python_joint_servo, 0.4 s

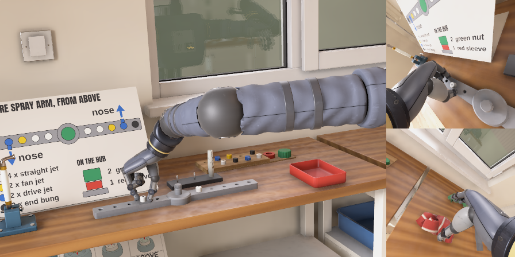R joints 88 40 -63 108 -118 98 -121, 559 -155 1052, 0 0 -100, 100 0 0, 96, tips 15 -12 123, 21 106 124, 4 106 125, -13 107 122, -28 104 102. L joints 71 87 -86 81 55 -59 72, 465 688 831, -1 0 -100, -46 -89 0, 10, tips 15 -29 124, 16 -64 125, 6 -45 62, -10 -43 56, -22 -42 51. Torso joints 616. Base. Camera -806 761 1314, 96 -16 -24, -18 -98 -6
right.servo_j([1.527, 0.700, -1.097, 1.883, -2.060, 1.709, -2.119])
right.gripper.move(0.096)
right.move_thumb(0.015, -0.012, 0.123)
right.move_index(0.021, 0.106, 0.124)
right.move_middle(0.004, 0.106, 0.125)
right.move_ring(-0.013, 0.107, 0.122)
right.move_little(-0.028, 0.104, 0.102)
left.servo_j([1.246, 1.510, -1.506, 1.419, 0.956, -1.031, 1.258])
left.gripper.move(0.010)
left.move_thumb(0.015, -0.029, 0.124)
left.move_index(0.016, -0.064, 0.125)
left.move_middle(0.006, -0.045, 0.062)
left.move_ring(-0.010, -0.043, 0.056)
left.move_little(-0.022, -0.042, 0.051)
torso.move(0.616)
base.move(0.000, 0.000, 0.000)

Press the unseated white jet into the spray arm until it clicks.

right.servo_j([1.527, 0.699, -1.097, 1.882, -2.061, 1.709, -2.119])
left.servo_j([1.268, 1.513, -1.478, 1.407, 0.973, -1.063, 1.212])
left.gripper.move(0.012)
left.move_index(0.016, -0.065, 0.125)
left.move_middle(0.006, -0.044, 0.067)
left.move_ring(-0.010, -0.042, 0.058)
left.move_little(-0.022, -0.042, 0.054)
base.move(0.000, 0.000, -0.001)
